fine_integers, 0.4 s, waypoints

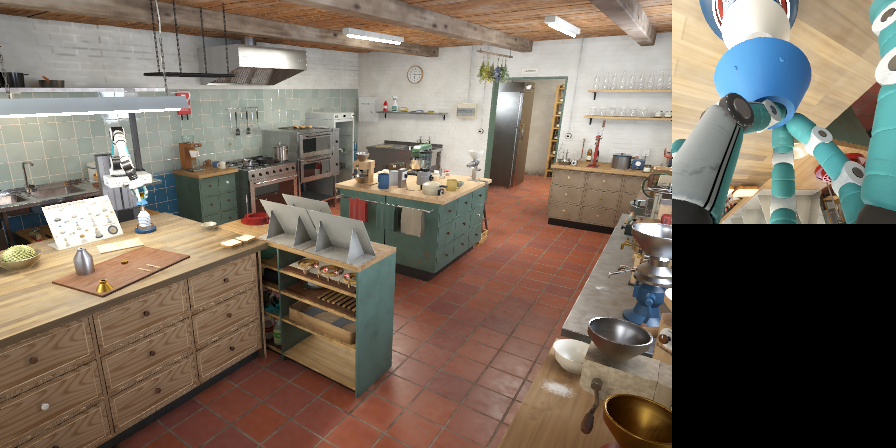R 682 -16 246, 5 29 -96, 20 94 29, 4, tips 0 -10 146, 89 -29 145, 6 7 145, -6 7 146, -89 -29 145. Base. Camera 3867 -892 975, -73 61 -30, 64 77 0
68237,-1608,24551,3178,30718,4643,383,0,-1040,14610,8891,-2872,14502,617,724,14524,-640,748,14595,-8893,-2856,14514,0,0,0

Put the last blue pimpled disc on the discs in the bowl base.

68229,-1608,22231,3202,30641,4616,0,-200,-336,14206,8862,-2856,14516,374,168,14199,-436,256,14286,-8888,-2845,14521,-6,-1,-4
